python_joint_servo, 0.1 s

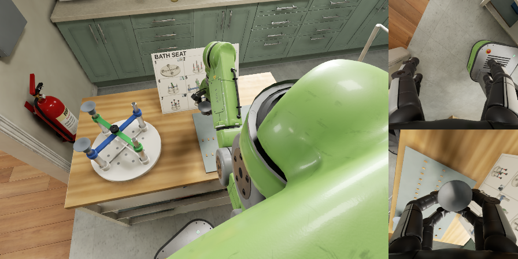R joints 33 -26 84 60 121 150 88, 419 -402 1040, 9 0 -100, 100 -3 9, 23, tips 18 -18 145, 18 21 146, -18 5 141, -18 -5 141. L joints 70 -12 3 93 32 -102 59, 173 460 736, 0 0 -100, 14 -99 0, 126, tips 18 74 147, 18 -74 147, -18 -74 147, -18 74 147. Torso joints 801. Base. Head -40 57. Camera 84 -45 1634, 41 -35 -84, -64 -76 0
right.servo_j([0.575, -0.447, 1.465, 1.047, 2.107, 2.626, 1.532])
right.gripper.move(0.023)
right.move_thumb(0.018, -0.018, 0.145)
right.move_index(0.018, 0.021, 0.146)
right.move_middle(-0.018, 0.005, 0.141)
right.move_ring(-0.018, -0.005, 0.141)
left.servo_j([1.229, -0.203, 0.059, 1.623, 0.551, -1.782, 1.033])
left.gripper.move(0.126)
left.move_thumb(0.018, 0.074, 0.147)
left.move_index(0.018, -0.074, 0.147)
left.move_middle(-0.018, -0.074, 0.147)
left.move_ring(-0.018, 0.074, 0.147)
torso.move(0.801)
base.move(0.000, 0.000, 0.000)
head.move(-0.700, 1.001)

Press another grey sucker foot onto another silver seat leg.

right.servo_j([0.423, -0.342, 1.427, 1.005, 2.067, 2.669, 1.644])
right.gripper.move(0.008)
right.move_thumb(0.018, 0.010, 0.132)
right.move_index(0.018, -0.020, 0.124)
right.move_middle(-0.018, -0.018, 0.127)
right.move_ring(-0.018, 0.018, 0.127)
left.servo_j([1.229, -0.202, 0.059, 1.622, 0.552, -1.782, 1.032])
